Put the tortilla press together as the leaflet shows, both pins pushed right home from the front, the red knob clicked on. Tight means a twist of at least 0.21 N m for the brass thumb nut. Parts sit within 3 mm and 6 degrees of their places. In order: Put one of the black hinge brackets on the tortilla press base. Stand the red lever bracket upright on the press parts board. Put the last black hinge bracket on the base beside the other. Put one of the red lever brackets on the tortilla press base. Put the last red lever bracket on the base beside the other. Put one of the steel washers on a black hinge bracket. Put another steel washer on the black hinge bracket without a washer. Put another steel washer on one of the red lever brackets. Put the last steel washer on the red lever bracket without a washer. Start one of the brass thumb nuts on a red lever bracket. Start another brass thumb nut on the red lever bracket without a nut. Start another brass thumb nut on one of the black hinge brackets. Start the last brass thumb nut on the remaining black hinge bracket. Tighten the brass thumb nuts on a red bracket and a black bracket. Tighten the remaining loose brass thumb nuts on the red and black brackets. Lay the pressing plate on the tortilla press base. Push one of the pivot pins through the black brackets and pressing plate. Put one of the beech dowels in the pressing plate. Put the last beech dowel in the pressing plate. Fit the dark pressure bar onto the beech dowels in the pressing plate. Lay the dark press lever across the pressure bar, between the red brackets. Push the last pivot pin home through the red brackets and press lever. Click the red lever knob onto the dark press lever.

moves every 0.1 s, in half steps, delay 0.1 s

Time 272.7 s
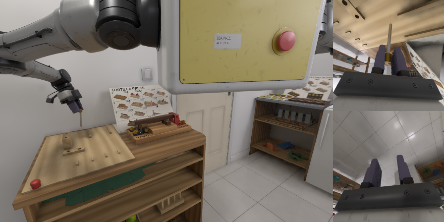C514 R612526460500600501490499599035e676478408 L385550441536593497507501600016e384487365

L610504517506524532500
L612504516508524536500
L611506514510524537500
L610506513512526536500e521514558
L610508513514528535500
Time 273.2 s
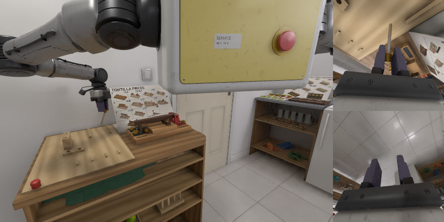C514 R612526460500600501490499599035e676478408 L418552447501600500530500595016e387490373

L611506514517528536500
L610508513520528535500
L612508512522528534500
L612508512522528534500
L615508513524528534500
